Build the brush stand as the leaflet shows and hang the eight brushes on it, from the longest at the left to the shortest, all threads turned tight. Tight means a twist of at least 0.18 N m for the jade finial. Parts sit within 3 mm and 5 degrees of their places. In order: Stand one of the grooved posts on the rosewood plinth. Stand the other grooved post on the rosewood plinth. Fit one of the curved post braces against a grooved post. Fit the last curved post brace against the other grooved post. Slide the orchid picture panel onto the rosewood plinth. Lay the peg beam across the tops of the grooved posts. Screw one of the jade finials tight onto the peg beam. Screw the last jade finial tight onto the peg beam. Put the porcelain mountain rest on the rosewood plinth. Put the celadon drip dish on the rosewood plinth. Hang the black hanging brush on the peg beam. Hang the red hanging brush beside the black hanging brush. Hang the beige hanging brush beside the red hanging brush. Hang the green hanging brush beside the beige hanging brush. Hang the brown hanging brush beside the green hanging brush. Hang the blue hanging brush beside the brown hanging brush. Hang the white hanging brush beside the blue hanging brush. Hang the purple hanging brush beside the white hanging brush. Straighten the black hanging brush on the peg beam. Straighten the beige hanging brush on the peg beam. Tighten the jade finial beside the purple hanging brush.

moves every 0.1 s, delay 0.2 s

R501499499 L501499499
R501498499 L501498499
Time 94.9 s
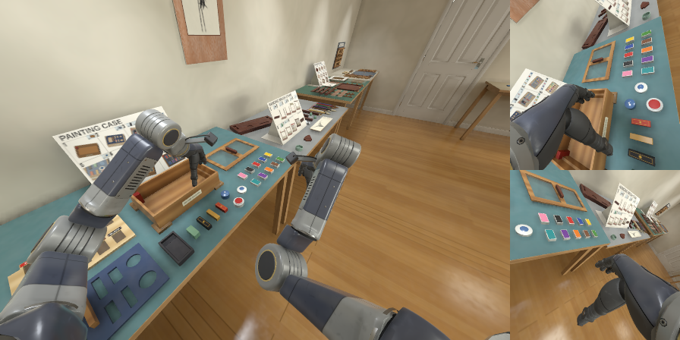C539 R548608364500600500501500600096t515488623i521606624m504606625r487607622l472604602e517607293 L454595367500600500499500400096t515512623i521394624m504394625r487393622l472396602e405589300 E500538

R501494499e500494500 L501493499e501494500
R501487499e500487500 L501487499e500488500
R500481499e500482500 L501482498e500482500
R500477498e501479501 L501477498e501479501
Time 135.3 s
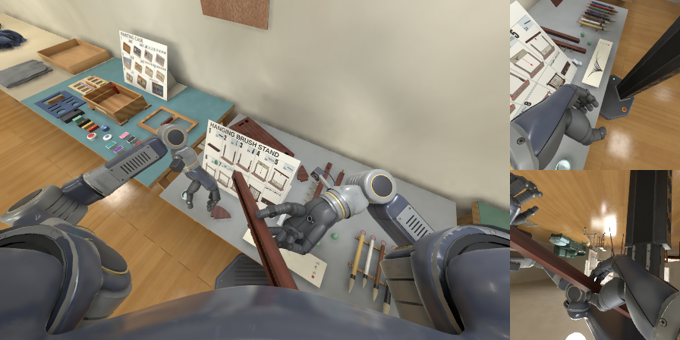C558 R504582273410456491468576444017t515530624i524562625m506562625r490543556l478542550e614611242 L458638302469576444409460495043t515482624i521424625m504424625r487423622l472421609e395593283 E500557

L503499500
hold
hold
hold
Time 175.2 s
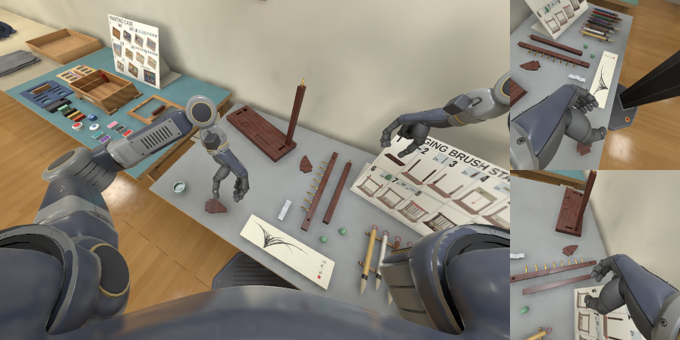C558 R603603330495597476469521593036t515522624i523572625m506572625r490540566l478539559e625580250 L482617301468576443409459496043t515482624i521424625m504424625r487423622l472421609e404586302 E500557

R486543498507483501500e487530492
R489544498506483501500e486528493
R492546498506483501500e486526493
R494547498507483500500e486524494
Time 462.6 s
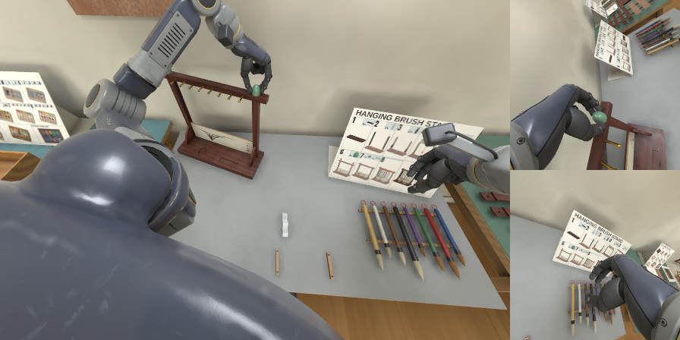C558 R591587295499600500556501583028t515525625i524568626m506568626r490540566l478539560e626563218 L504580375500600499403500475018t515471624i524438626m506439626r490460565l479461558e422567335 E534557

L500499499500505500500r500500497l501499498
L500499499500506499500r500500497l500500498
L500499498500506499500
L500499498500506500500t502473490i497516495m500513494r500499497l500500498
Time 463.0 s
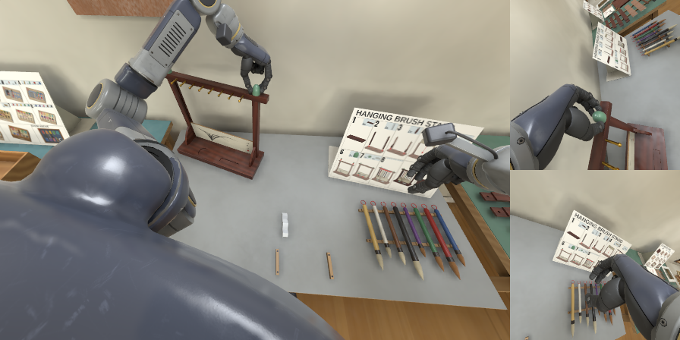C558 R591587295499600500556501583028t515525625i524568626m506568626r490540566l478539560e626563218 L504580375500600499402500480017t516471624i524438626m505440625r490460561l479460555e423567335 E534557

L500499499501506500500t502469488i497517494m500514493l500499498
L500500499501506500500t502466485i496519492m500515492r500499498l500499498
L500500498500506500500r500499498l500499498
L500500498500506500500
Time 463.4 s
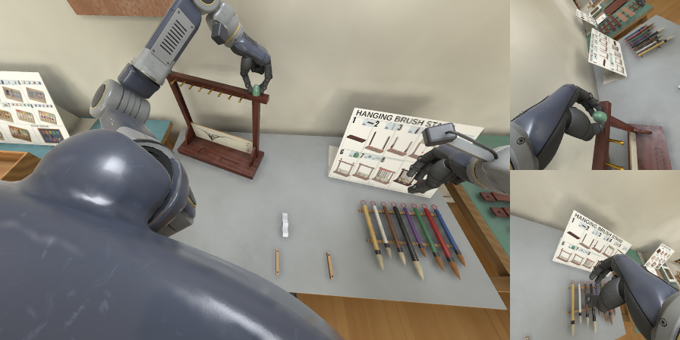C558 R591587295499600500556501583028t515525625i524568626m506568626r490540566l478539560e626563218 L504580375500600500401500489016t518470624i524438626m506440625r490459558l479460553e424568336 E534557

L501500499500506500500t499467486r499499499l500499499
L501499498500506500500
L500499498500506500500
L501500498500506500500
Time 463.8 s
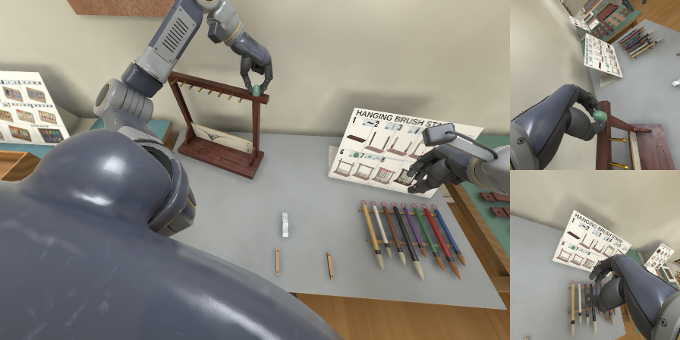C558 R591587295499600499556501583028t515525625i524568626m506568626r490540566l478539560e626563218 L504580375500600500400500498016t519470624i523437626m506441625r490458556l478459551e426568337 E534557

L501499498500506500500t496467486m499514493r500499499
L500499498500506500500
L500500499500506499500t494467485
L500500499500506500500e503497502
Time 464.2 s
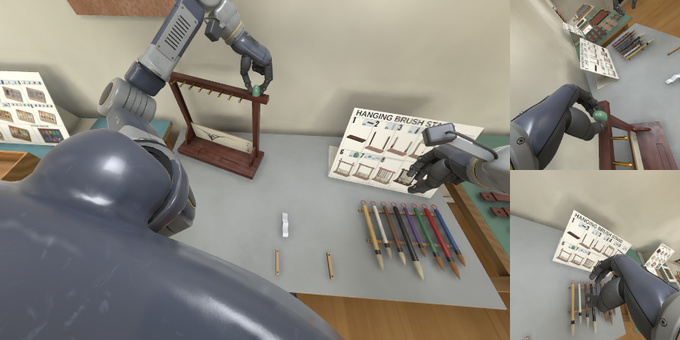C558 R591587295499600499556501583028t515525625i524568626m506568626r490540566l478539560e626563218 L504580375500600500400500506016t520470624i523437626m505441625r490457556l478458551e428568338 E534557

L500499498500506500500
L500499498500507500500t493468486i498521492
L500500499500506500500
L500499499500504500500t491468486
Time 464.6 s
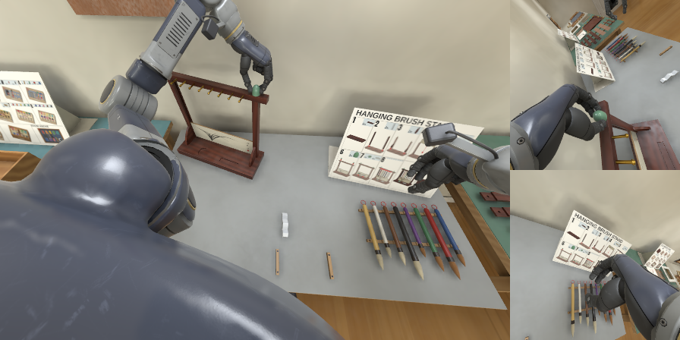C558 R591587295499600500556501583028t515525625i524568626m506568626r490540566l478539560e626563218 L504580375500600500401500515016t520470624i523437626m505442625r490457556l478458551e429567338 E534557

hold
hold
Lt496476491i498515495m500510495
Lt497491498i499505499m500503499
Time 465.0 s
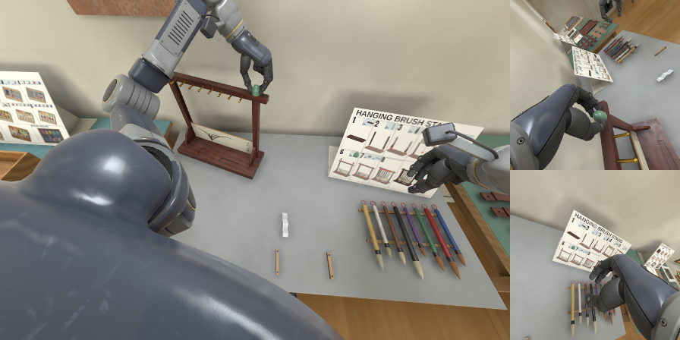C558 R591587295499600499556501583028t515525625i524568626m506568626r490540566l478539560e626563218 L504580375500600500402500518016t520470624i524437626m505441625r490457556l478458551e429567339 E534557

Lt500501500i500499500m500499500
Lt500502500i500498500m500498500
L500500499t499503500i500497500m500497500
L500500499500499500500t499504500i500496500m500496500
L500500499500488500500t497504500m501492500r500502504l500501504
L500499498500477500500t496501500i499498499m501494500r500501503l500501503
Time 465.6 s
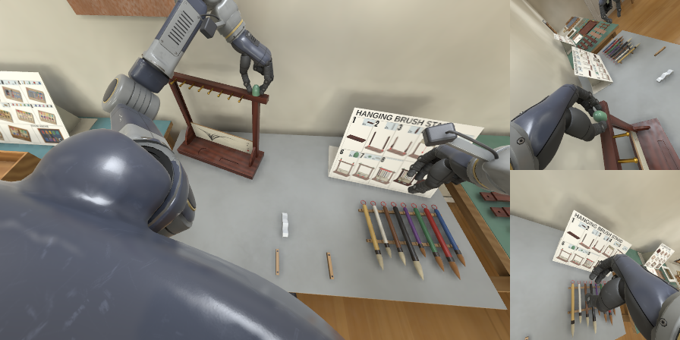C558 R591587295499600500556501583028t515525625i524568626m506568626r490540566l478539560e626563218 L504580375500600500402500518021t521473624i525434626m505439625r490457556l478458551e429567339 E534557

L499499498500472500500i499500499r500502506l501502506e482499489
L499499498500473500500t497495500i499507500m501505500r500501508l501502506
L500499499501484500500t498494500i500505500r500501506l501501505
L500499499501495500500t499495500i500506500m500505500
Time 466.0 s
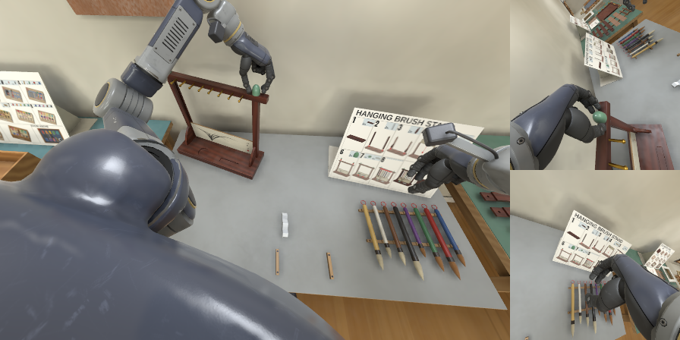C558 R591587295499600499556501583028t515525625i524568626m506568626r490540566l478539560e626563218 L504580374500600499401500490029t517476624i524431625m506432625r490459560l478460555e424567336 E534557

L500500500500499500500t500500499i500502500m500506500
L500500499t501493498i499504499m500503499
Lt502480494i498510497m499508496r500500498l500500498
Lt503468488i498515494m499512493r500500497l501500497
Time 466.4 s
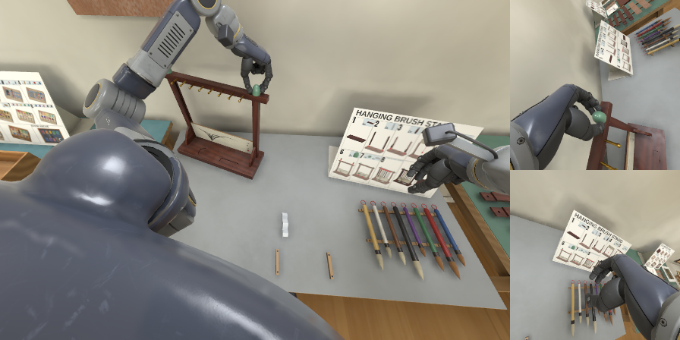C558 R591587295499600499556501583028t515525625i524568626m506568626r490540566l478539560e626563218 L504580375500600500403500475021t515473625i524436626m506438626r490460566l479461560e422567334 E534557

Lt504466486i498517493m499514492r500500497
Li497518493m499515492r500500497l501499497
L500499499500502500500r500500497
L500499499500505500500m500515493r500500497l500500498
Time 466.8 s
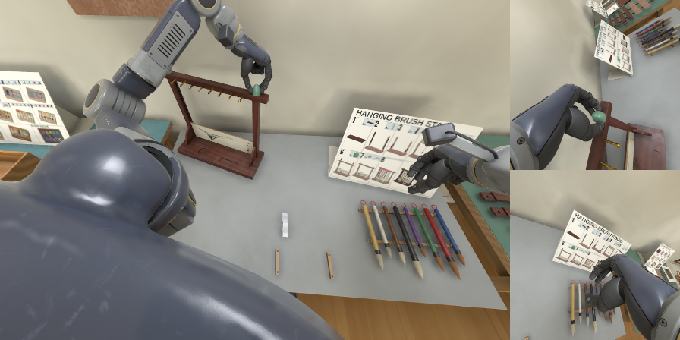C558 R591587295499600500556501583028t515525625i524568626m506568626r490540566l478539560e626563218 L504580375500600499403500475016t515470624i524438625m506439625r490460563l479461557e422567334 E534557

L500499499500506499500r500499497l500500498
L500499499500506499500
L500499498500506500500r500499498l500499498
L500499498501506500500
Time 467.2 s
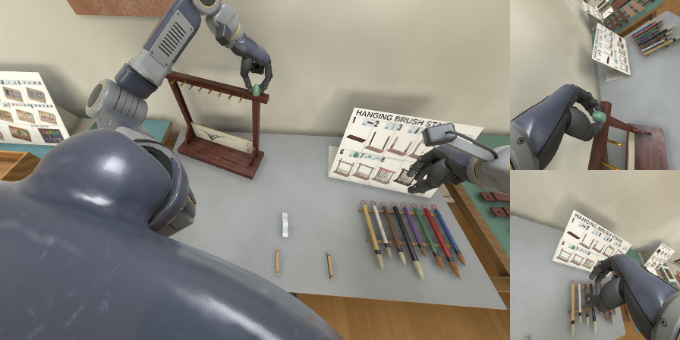C558 R591587295499600499556501583028t515525625i524568626m506568626r490540566l478539560e626563218 L504580375500600499402500481017t515470624i523437625m506439625r490460559l479460554e423567335 E534557

L500499499501506500500t502468486r500499498l500499498
L501499499500506500500
L501499499500505500500
L500499498500505500500t499468486m500513494r499499499l500499499
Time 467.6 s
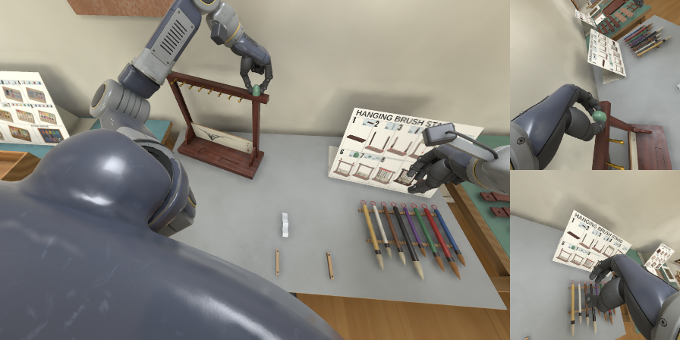C558 R591587295499600499556501583028t515525625i524568626m506568626r490540566l478539560e626563218 L504580375500600500401500490016t517470624i523437626m506439625r490459557l478459552e424568336 E534557

L500499498500506500500
L500499498500506500500
L500499498500506499500
L500499498500506499500t496468486r500499500
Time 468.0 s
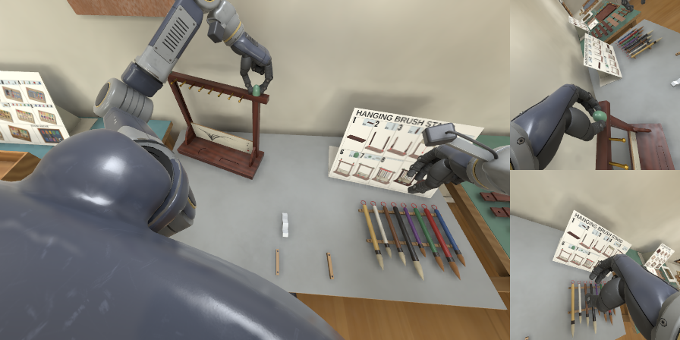C558 R591587295499600499556501583028t515525625i524568626m506568626r490540566l478539560e626563218 L504580375500600500400500499016t519470624i523437626m506440625r490458556l478458551e426568337 E534557

L501499499500507500500
L501499499500507500500e503496502
L500499498500506500500t493468486
L500499498500506500500
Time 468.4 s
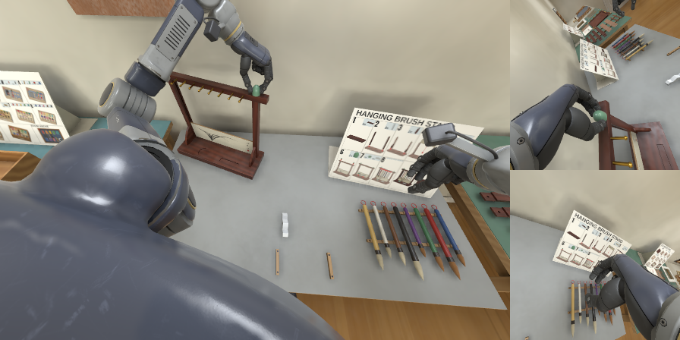C558 R591587295499600499556501583028t515525625i524568626m506568626r490540566l478539560e626563218 L504580375500600500400500506016t520470624i523437626m506441625r490457556l478458551e428568338 E534557

L500499498500507500500
L500499498500506500500t491468486m500511494
L500499498500504500500
hold
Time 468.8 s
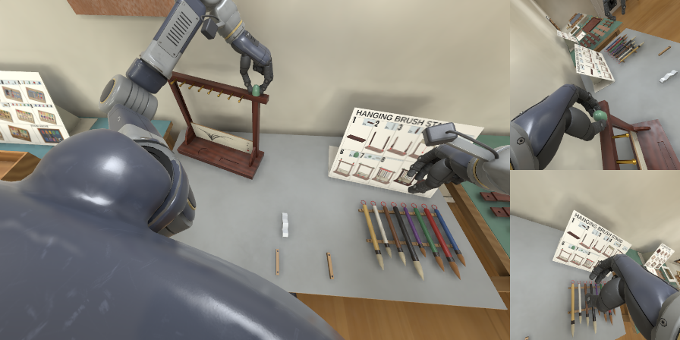C558 R591587295499600500556501583028t515525625i524568626m506568626r490540566l478539560e626563218 L504580375500600500401500515016t521470624i523437626m506441625r490457556l478458551e428567338 E534557

Lt489468486
hold
Lt495476491i499515495m500508496
Lt496492498i500505499m500503499
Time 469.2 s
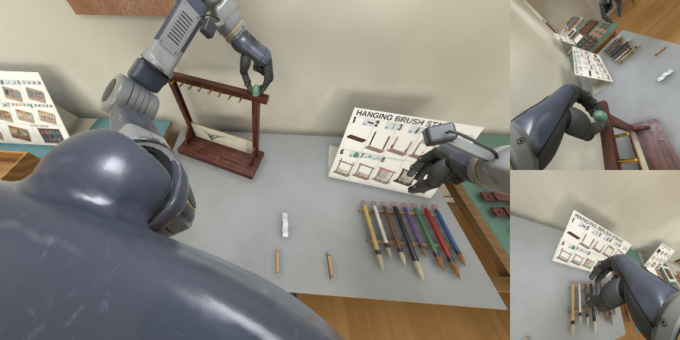C558 R591587295499600499556501583028t515525625i524568626m506568626r490540566l478539560e626563218 L504580375500600500402500518016t521470624i523437626m506441625r490457556l478458551e429567339 E534557

Lt500501500i500499500m500499500
Lt499502500i499498500m500498500
L500500499t499503500i499497500m500496500
Lt499503500i499496500m500496500
L500500499500498500500t496503500i501497499m500493500r500502504l501502504
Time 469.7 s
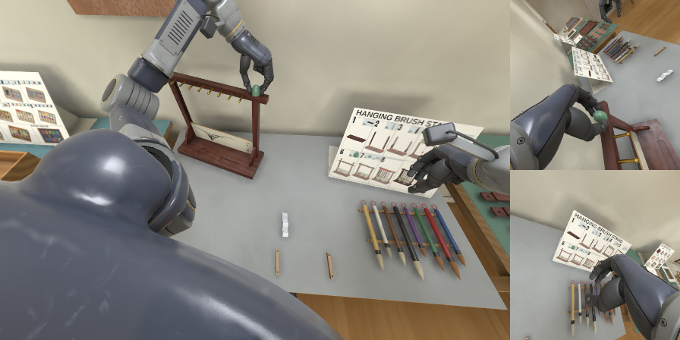C558 R591587295499600500556501583028t515525625i524568626m506568626r490540566l478539560e626563218 L504580374500600500402500518021t522472624i523434626m506439625r490457556l478458551e429567339 E534557

L500499499500488500500t496501500r500501503l500501503
L500499499500477500500t496500500i501500500r500502506l501502506
L499499498500472500500r500501504l500501503
L499499498500473500500t498496500i500503500m500503500r500501506l501501505e484496490
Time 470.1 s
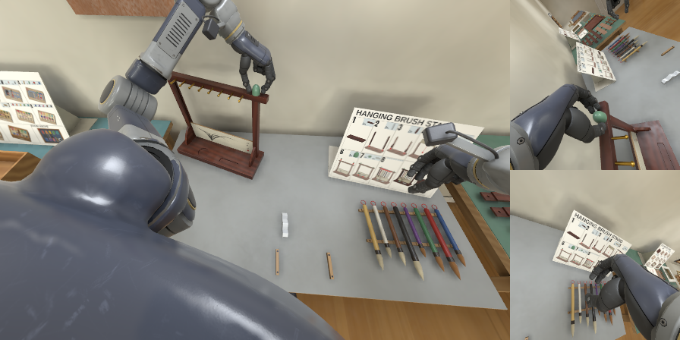C558 R591587295499600499556501583028t515525625i524568626m506568626r490540566l478539560e626563218 L504580375500600499400500506028t518475624i523431625m506432625r490458559l478460554e428567338 E534557

L500499499500484500500t499495500i500506500m500504501
Lt499496500
Lt500501500i500505500m500505500
L500500499501500500500i500500499m500506500
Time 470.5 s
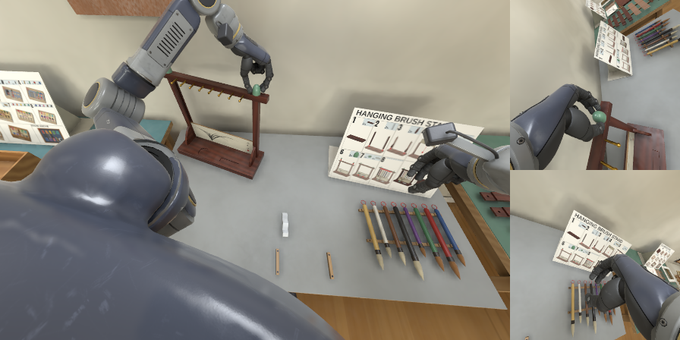C558 R591587295499600500556501583028t515525625i524568626m506568626r490540566l478539560e626563218 L504580375500600499403500475022t515472625i523435626m506435626r490460566l479461559e422566335 E534557

Lm500505500
L499500498500500500500t500498500i500502500m500500499
Lt501487497i499507499m500503498r500500499l500500499
Lt501482495i499510498m500506497r500500497l501500497
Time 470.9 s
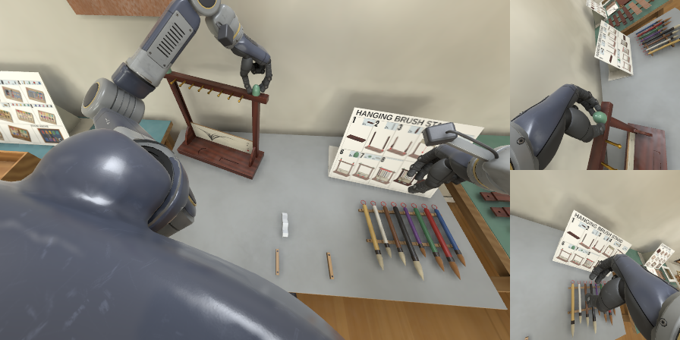C558 R591587295499600499556501583028t515525625i524568626m506568626r490540566l478539560e626563218 L504580375500600500403500475021t515474625i524436625m506439626r490460566l479461559e422566334 E534557

L500499499500502500500t501480494i499510497m500508497
L500499499500505500500t502478493i498512496m500509496r500500497l501500497
L501499499500506500500t502477492i498513495m500510495r500500497
L501499498500506500500t502474491i498515495m499511495l500500498
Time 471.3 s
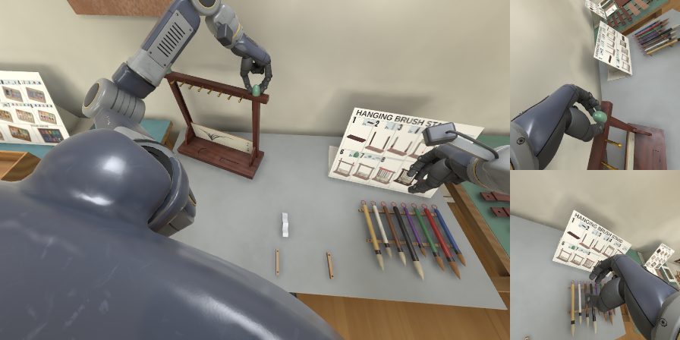C558 R591587295499600499556501583028t515525625i524568626m506568626r490540566l478539560e626563218 L504580375500600499403500477017t515471624i524437626m506440625r490460563l479461557e422567334 E534557

L500499498500506500500t502471488i498516494m499512494r500500497l500500498
L500499498500506500500t502468487i497517494m499512494l500499498
L500499499501506500500i497518493r500499497l500499498
L500499499501506500500t501469487l500499498
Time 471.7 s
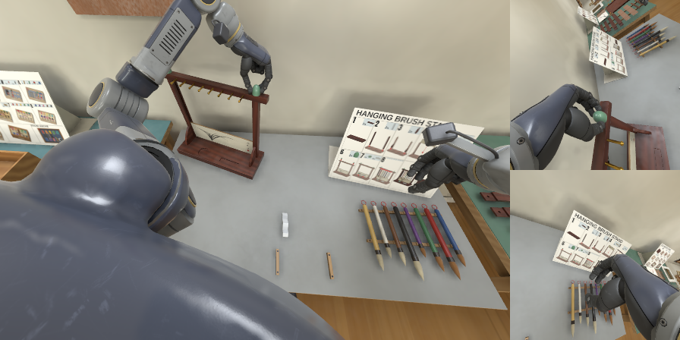C558 R591587295499600499556501583028t515525625i524568626m506568626r490540566l478539560e626563218 L504580375500600499401500487016t517471624i524438626m506441624r490460559l479461554e424567336 E534557

L500499498500506500500r500499498
L501499498500506500500
L501499498500506500500t499469487r500499499l500499499
L500499498500506500500
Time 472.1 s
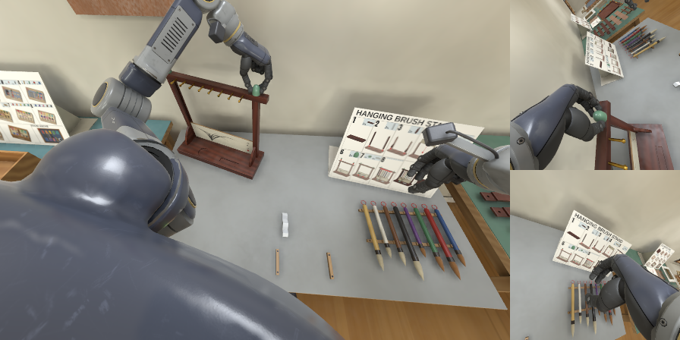C558 R591587295499600499556501583028t515525625i524568626m506568626r490540566l478539560e626563218 L504580375500600500400500495016t518470624i525438626m505441624r490459557l478460552e425567336 E534557

L500499498500506500500
L501499499500506500500r499499499
L501499499500506500500
L500499498500506499500t496469487
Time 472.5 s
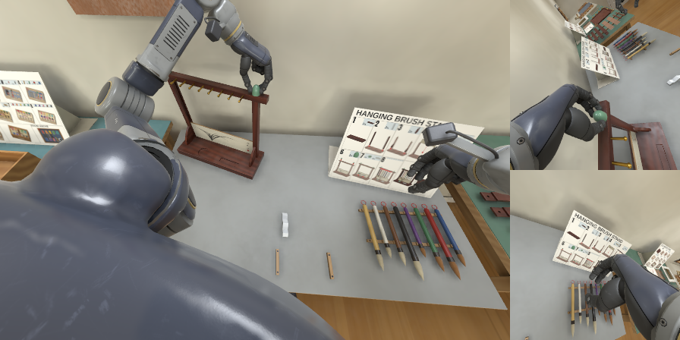C558 R591587295499600499556501583028t515525625i524568626m506568626r490540566l478539560e626563218 L504580375500600499400500504015t519470624i525438626m505442624r490458556l478459551e427567337 E534557

L500499498500506499500
L500499498500507500500
L501499498500507500500t494470487i496519492m501510495
L501499499500506500500e505496503
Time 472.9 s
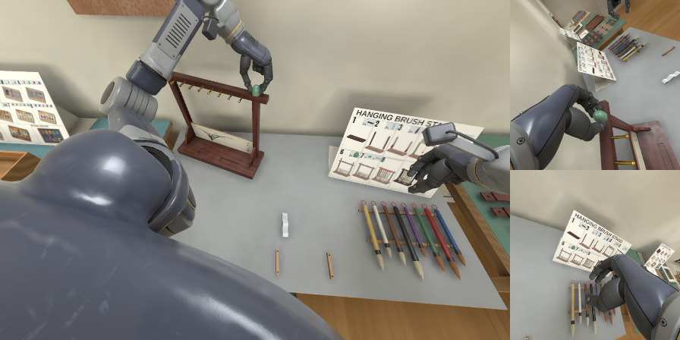C558 R591587295499600499556501583028t515525625i524568626m506568626r490540566l478539560e626563218 L504580375500600499401501511015t520470624i525437626m505442624r489457556l478459551e428568338 E534557

hold
L500499498t491469487m500509496
hold
L500499498500501500500t490469487
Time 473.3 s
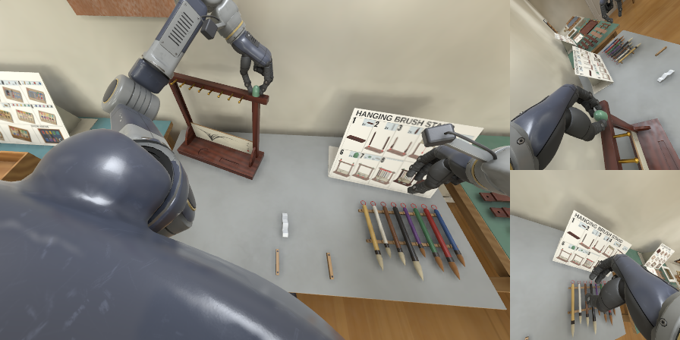C558 R591588295499600499556501583028t515525625i524568626m506568626r490540566l478539560e626563217 L504581375500600499402500517015t522470624i525437625m506442624r489457556l478459551e429567339 E534557

Lt496477492i497515495m500507497
Lt496492498i499505499m500502499
Lt500501500i500499500m500499500
Lt499502500i500498500m500497500
Lt499503500i500497500m500496500
Lt499503500i500496500m500496500
Lt496505500i500495500m500490501r500500503l500500503
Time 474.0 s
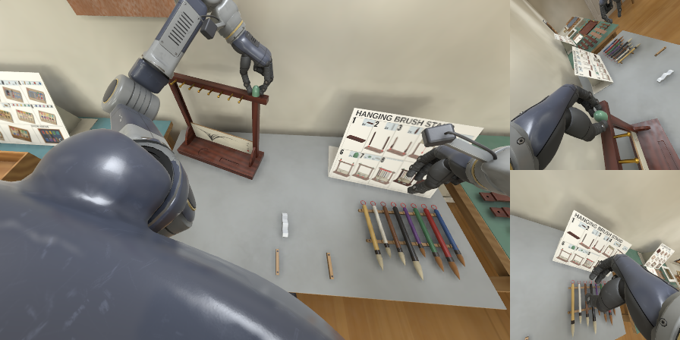C558 R591588295499600499556501583028t515525625i524568626m506568626r490540566l478539560e626563218 L504580375500600499402500518020t522473624i525435626m506440624r489457556l478459551e429567339 E534557

Lt495502500i499497500m500492501r500501504l500501503
Lt495501500r500502507l501502506
Lr500501504l501501503
Lt498500500i500499500m500499500r500499503l500500503
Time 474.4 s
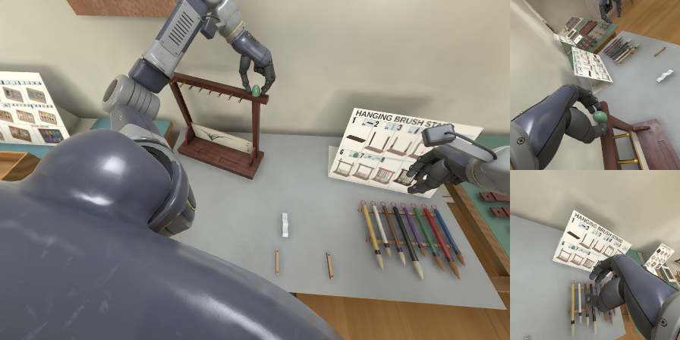C558 R591588295499600499556501583028t515525625i524568626m506568626r490540566l478539560e626563218 L504580375500600499402500518031t518477624i524430626m506431625r490458559l478459554e429567339 E534557

L500494498r500500502l500500502
L500488498t499503500i500496500m500496500r500500502
L500482497t500505500i500495500m500495500
L501478494t500504500r500501501l501500501
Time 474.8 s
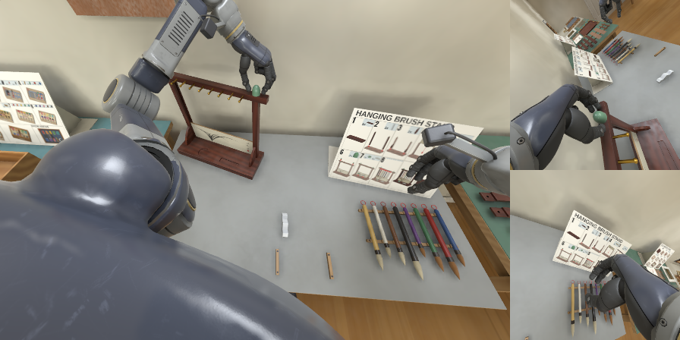C558 R591588295499600499556501583028t515525625i524568626m506568626r490540566l478539560e626563218 L504580374500600499402500518032t516477624i524430626m506430625r490458564l478460558e429567339 E534557

L504479485
L508483476r500501501e497491499
L511491465500499500500
L513500458500498500500
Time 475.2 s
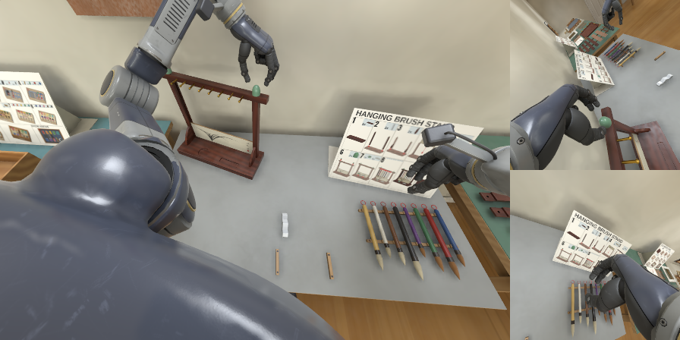C558 R591588295499600499556501583028t515525625i524568626m506568626r490540566l478539560e626563218 L505570370500600499402500518041t515481624i524425626m506425625r490460565l479460559e430561339 E534557

L513511456500498500500
L513519458e493513495
L512528462500499500500e492518494
L511536465e492522493
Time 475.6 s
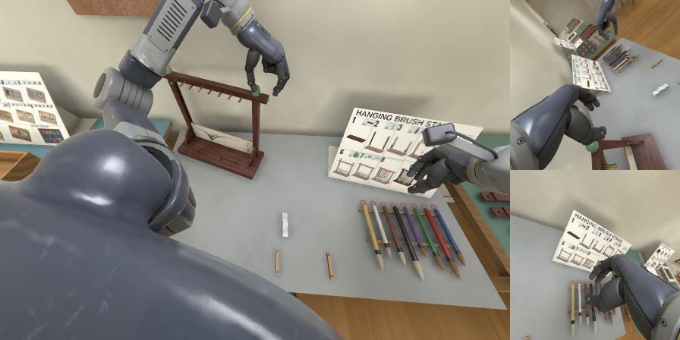C558 R591587295499600500556501583028t515525625i524568626m506568626r490540566l478539560e626563218 L510571355500600500401500516041t515481624i524425626m506425625r490460566l479460559e427564338 E534557

L510540467500499500500
L510540469
L509541469500499499500
L509543470e498525490
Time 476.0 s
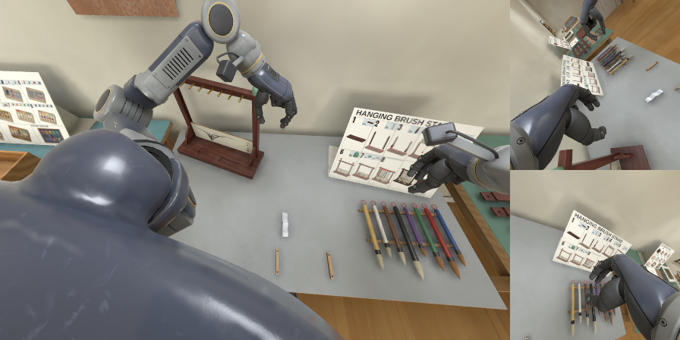C558 R591587295499600500556501583028t515525625i524568626m506568626r490540566l478539560e626563218 L515586340499600500401499514042t515481624i524425626m506425625r490460566l479460559e424572335 E534557

L509543471500499500500e498524490
L508543471500499500500e500525489
L508544472500499500500e500526488
L509544472500499500500e502525489
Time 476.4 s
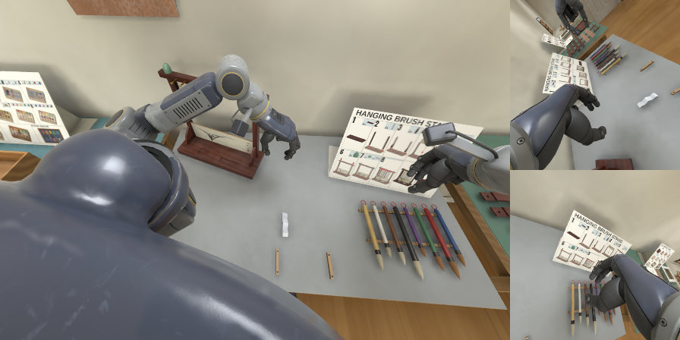C558 R591588295499600499556501583028t515525625i524568626m506568626r490540566l478539560e626563218 L519608325500600500401500513042t515481624i524425626m506425625r490460566l479460559e423587330 E534557

L509543471
L509542470500499499500
L509541470
L509541470501499500500
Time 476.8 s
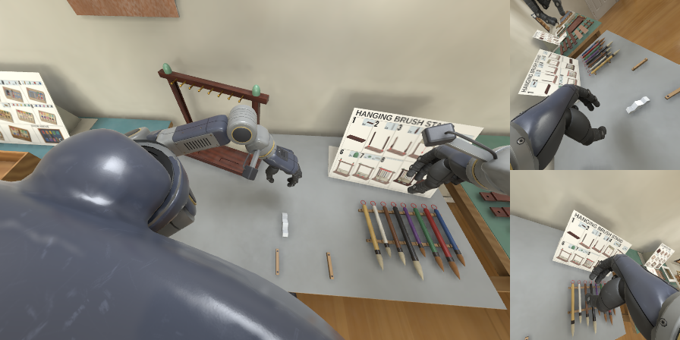C558 R591588295499600499556501583028t515525625i524568626m506568626r490540566l478539560e626563218 L523627313499600500401499512042t515481624i524425626m506425625r490460566l479460559e424598324 E534557

L508540471501499500500
L508538472
L507533476500499500500
L505525481
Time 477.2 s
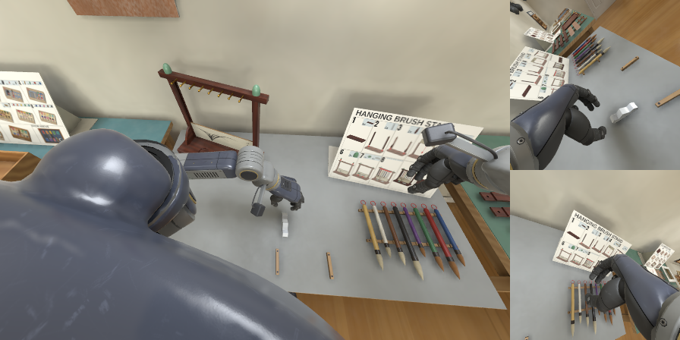C558 R591587295499600500556501583028t515525625i524568626m506568626r490540566l478539560e626563218 L527643302500600500401500510042t515481624i524425626m506425625r490460566l479460559e426607319 E534557

L503514490
hold
L499500499
hold
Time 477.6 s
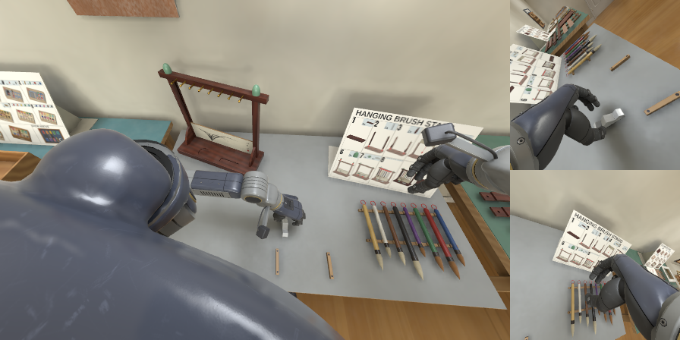C558 R591588295499600500556501583028t515525625i524568626m506568626r490540566l478539560e626563218 L529655294500600500400500509042t515481624i524425626m506425625r490460566l479460559e428613314 E534557

L499500500
L500506501501499500500
L501513501t500496500i500505499m500504500
L501517500500499499500t500497500i499503500m500502500
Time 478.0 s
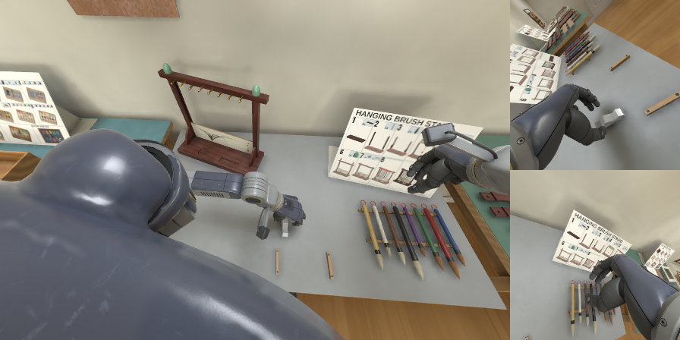C558 R591588295499600500556501583028t515525625i524568626m506568626r490540566l478539560e626563218 L529655294500600500400500509042t515481624i524425626m506425625r490460566l479460559e428612314 E534557

L500518500t500492499i499505499m500504499r500499498l500500499
L500517500t499500500i500501500m500501500r500500501l500501500
L500514500t500496500i500502500m500503500r501500500
L499510499t500501500i501500500m500501500r500500501
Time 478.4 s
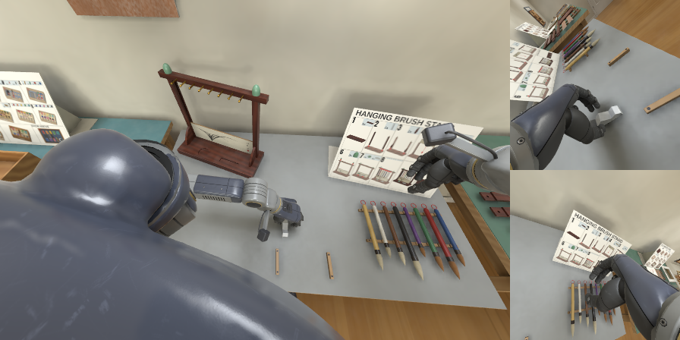C558 R591588295499600500556501583028t515525625i524568626m506568626r490540566l478539560e626563218 L530663294500600500400500508031t515476624i523430625m506429625r490460565l479461559e427613312 E534557

L499506499t500497500i500502500m500502500
Lt500501500i500499500m501500500
Lt500498500i500503500m500503500
Lt500497500i500504500m500505500
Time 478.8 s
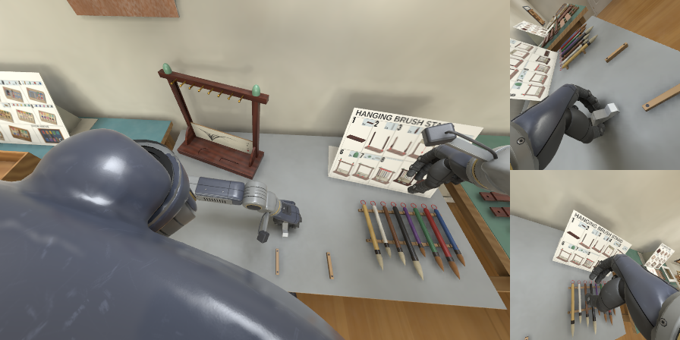C558 R591588295499600500556501583028t515525625i524568626m506568626r490540566l478539560e626563218 L530667294500600500400500508029t515475624i524431625m506430625r490460566l479461559e427613312 E534557

hold
Lt500497500i500505500m500505500
Lt500497500i500505500m500505500
Li500505500m500505500
